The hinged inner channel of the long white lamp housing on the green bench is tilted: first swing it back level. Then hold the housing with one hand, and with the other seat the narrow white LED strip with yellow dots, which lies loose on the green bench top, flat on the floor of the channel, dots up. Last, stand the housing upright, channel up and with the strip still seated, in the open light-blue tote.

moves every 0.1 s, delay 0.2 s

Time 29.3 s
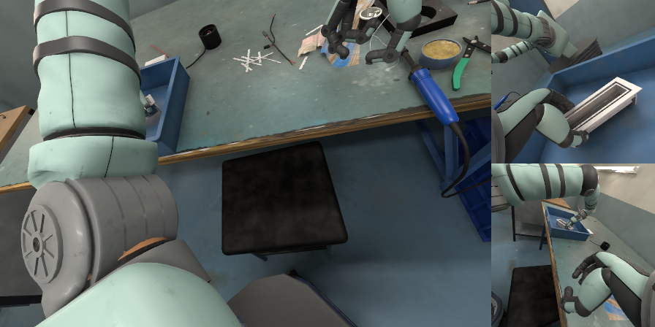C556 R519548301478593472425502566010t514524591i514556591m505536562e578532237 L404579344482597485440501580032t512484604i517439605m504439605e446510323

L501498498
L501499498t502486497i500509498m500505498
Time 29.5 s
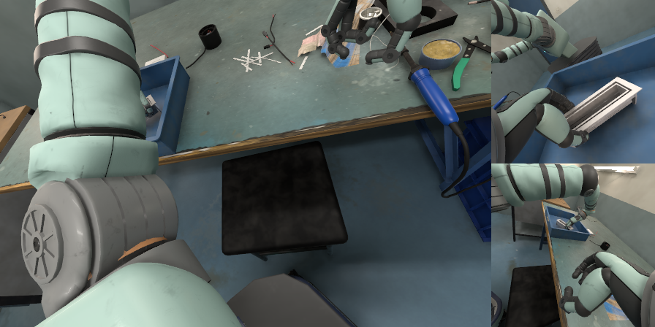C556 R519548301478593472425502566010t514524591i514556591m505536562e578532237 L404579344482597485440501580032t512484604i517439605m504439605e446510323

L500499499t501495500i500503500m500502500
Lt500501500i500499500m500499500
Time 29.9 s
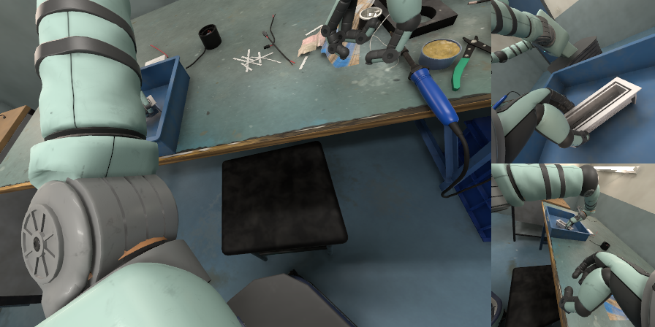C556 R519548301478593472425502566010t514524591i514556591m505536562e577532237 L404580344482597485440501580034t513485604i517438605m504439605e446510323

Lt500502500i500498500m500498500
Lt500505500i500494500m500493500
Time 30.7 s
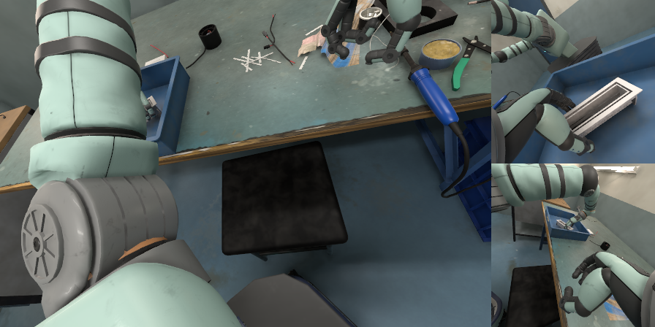C556 R519548301478593472425502566010t514524591i514556591m505536562e577532237 L404580344482597485440501580063t512498605i517423605m503423606e446510323

L501487499
L502477500
L503468500
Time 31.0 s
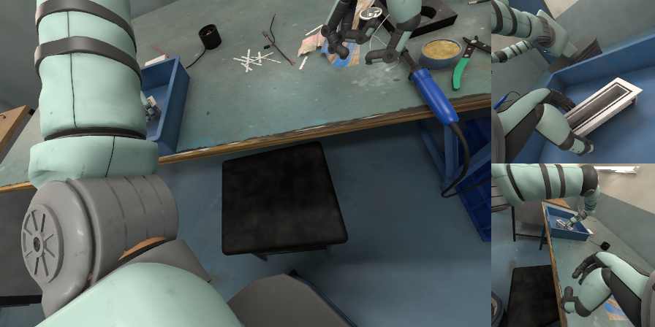C556 R519548301478593472425502566010t514524591i514556591m505536562e577532237 L404579344482597485440501580063t512498605i517423605m503423606e446510323

L503461501
L503456501
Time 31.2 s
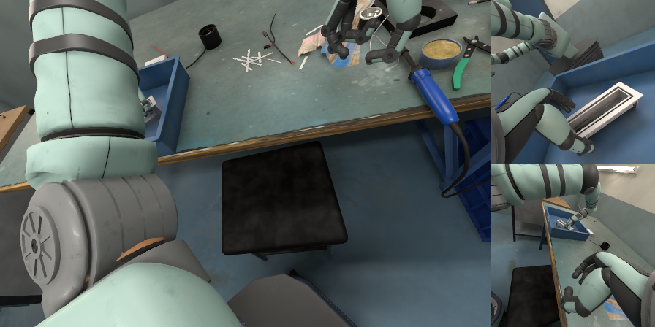C556 R519548301478593471425502566010t514524591i514556591m505536562e578532237 L404575344482597485440501580063t512498605i517423605m503423606e446507322

L503454501
L502462500
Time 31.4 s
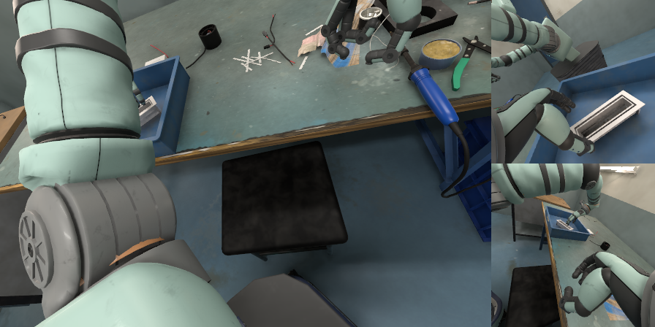C556 R519548301478593471425502566010t514524591i514556591m505536562e577532237 L405567345482597485440501580063t512498605i517423605m503423606e446503320

L502473500
L501485499
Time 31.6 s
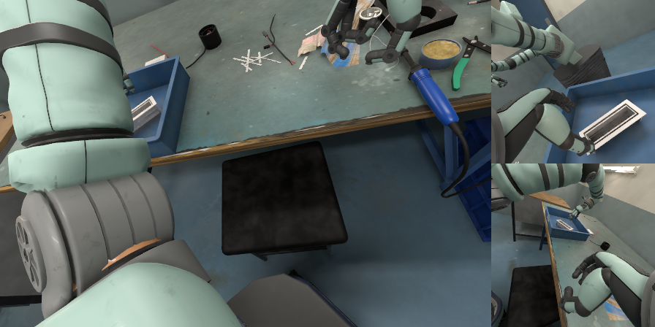C556 R519548301478593471425502566010t514524591i514556591m505536562e577532237 L406557345482597485440501580063t512498605i517423605m503423606e445499317

hold
hold
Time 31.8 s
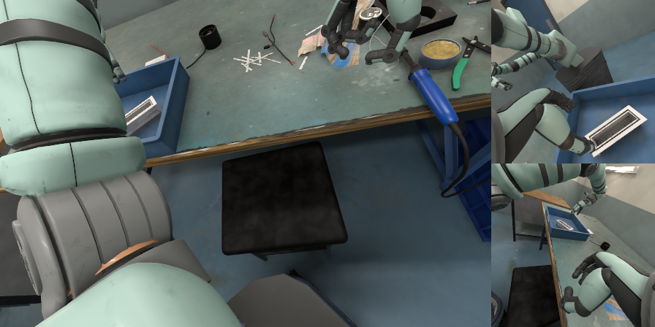C556 R519548301478593472425502566010t514524591i514556591m505536562e577532238 L406551346482597485440501580063t512498605i517423605m503423606e444496316

hold
hold
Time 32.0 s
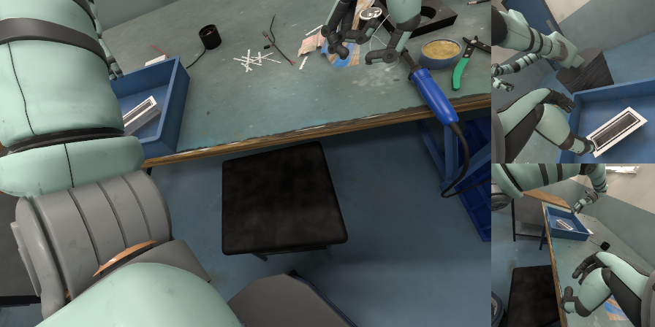C556 R519548301478593471425502566010t514524591i514556591m505536562e577532237 L406550346482597485440501580063t512498605i517423605m503423606e443496315

hold
hold
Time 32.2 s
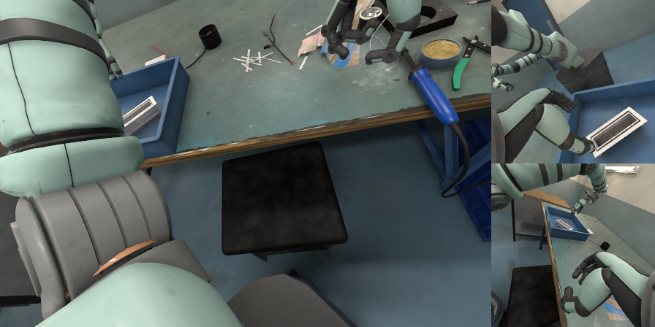C556 R519548301478593471425502566010t514524591i514556591m505536562e577532237 L406550346482597485440501580063t512498605i517423605m503423606e443496315

hold
hold
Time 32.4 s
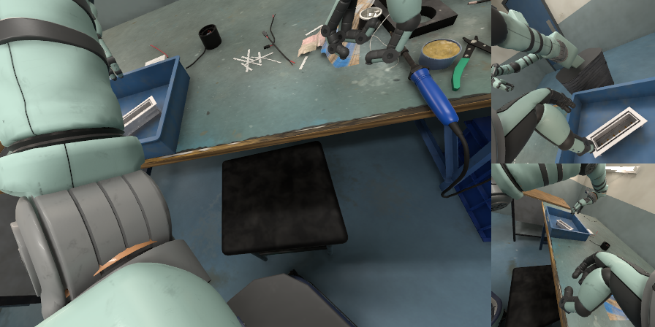C556 R519548301478593472425502566010t514524591i514556591m505536562e577532237 L406550346482597485440501580063t512498605i517423605m503423606e443496315

hold
hold
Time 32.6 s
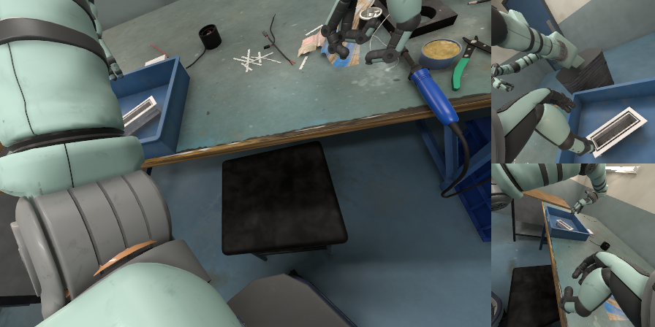C556 R519548301478593472425502566010t514524591i514556591m505536562e577532237 L406550346482597485440501580063t512498605i517423605m503423606e443496315

hold
hold
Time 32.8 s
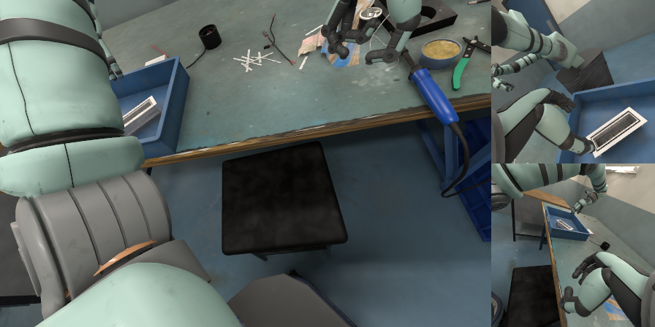C556 R519548301478593472425502566010t514524591i514556591m505536562e577532237 L406550346482597485440501580063t512498605i517423605m503423606e443496315

done
